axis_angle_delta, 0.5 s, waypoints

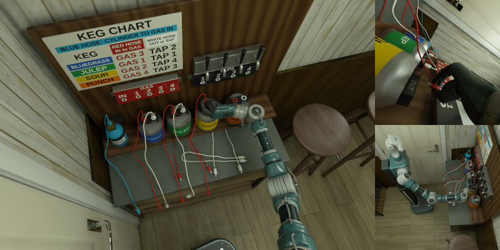R 744 -222 1058, 95 30 -11, -29 95 10, 10, tips 15 34 124, 24 58 125, 6 60 124, -10 43 56, -22 42 51. Base. Camera 237 80 2057, 39 -16 -91, -39 -92 0

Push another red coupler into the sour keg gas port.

position: 0.0 0.0 0.0; gripper: 0.0; thumb: 0.3 2.1 -0.8; index: -0.2 -1.2 -0.4; middle: -0.1 -1.0 -0.4; ring: 0.0 0.0 0.0; little: 0.0 0.0 0.0
